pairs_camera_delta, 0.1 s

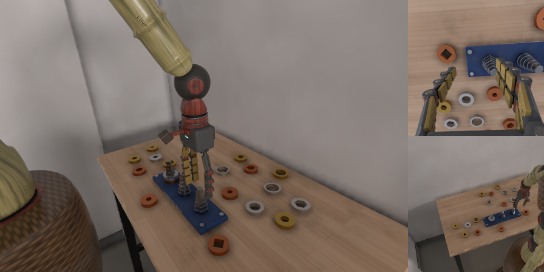R -12 132 648, 5 91 41, -54 -33 78, 76. Base. Camera 533, -6 -91 -41

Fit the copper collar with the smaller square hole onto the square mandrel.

position x=+25 y=+44 z=-26 rotation rx=-0.5 ry=+0.4 rz=+0.1 | base forward=+0 left=+0 turn_left=+0.0
